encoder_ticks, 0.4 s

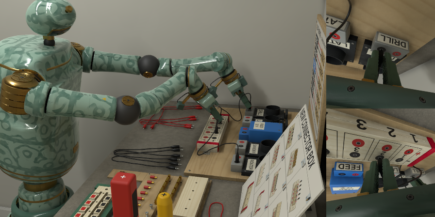R joints 86 -9 -65 54 66 -85 57, 679 101 65, 52 23 -82, -41 91 0, 9. L joints 88 10 -37 28 58 -78 28, 802 255 63, 54 -2 -84, 4 100 0, 10. Torso joints 241. Base. Camera 640 -1320 625, -11 93 -34, 99 10 -3
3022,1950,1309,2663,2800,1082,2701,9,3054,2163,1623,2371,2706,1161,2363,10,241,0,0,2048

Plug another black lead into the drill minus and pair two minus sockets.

3018,1930,1306,2613,2800,1100,2673,0,3087,2129,1620,2257,2702,1211,2305,0,239,0,0,2048
